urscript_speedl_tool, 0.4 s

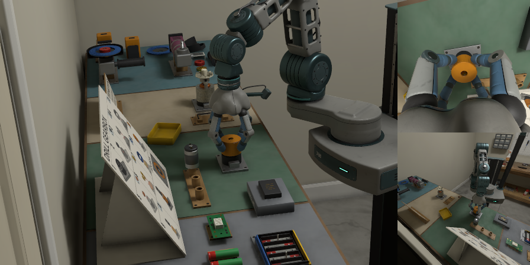R 42 770 1622, 0 100 0, -72 -1 -70, 49, tips 0 -33 156, 34 0 157, 0 35 157, -34 0 157. Base. Camera 838, -2 41 91, 100 6 0

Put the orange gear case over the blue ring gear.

speedl(in_tool([-0.001, 0.001, 0.000, 0.02, 0.00, 1.92]), a=5)
rq_move(201)
set_thumb([0.000, 0.000, 0.000])
set_index([0.000, 0.000, 0.000])
set_middle([0.000, 0.000, 0.000])
set_ring([0.000, 0.000, 0.000])
set_base([0.000, 0.000, 0.000])
